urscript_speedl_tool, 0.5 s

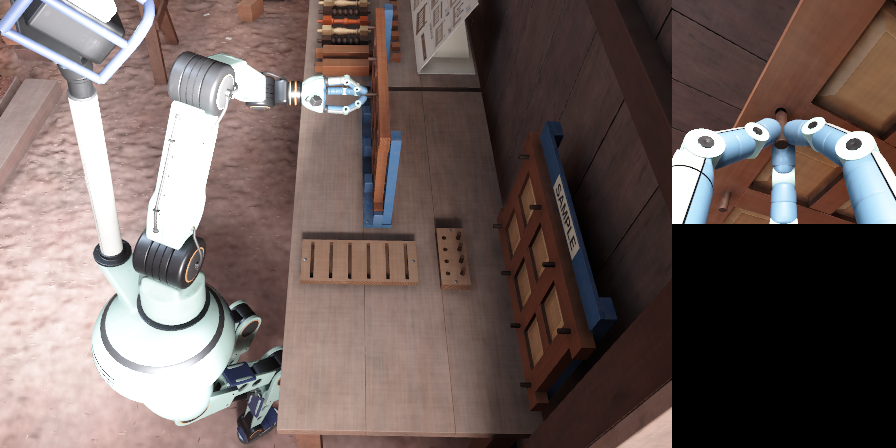R 64 995 1124, 100 5 2, -5 100 0, 4, tips 0 -11 146, 7 4 145, -9 5 146. Base. Camera 1289, 0 81 59, 100 0 0

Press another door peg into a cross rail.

speedl(in_tool([0.001, -0.001, 0.020, 0.00, 0.00, 0.00]), a=5)
rq_move(239)
set_thumb([0.000, 0.000, 0.000])
set_index([0.000, 0.000, 0.000])
set_middle([0.000, 0.000, 0.000])
set_base([0.000, 0.000, 0.000])
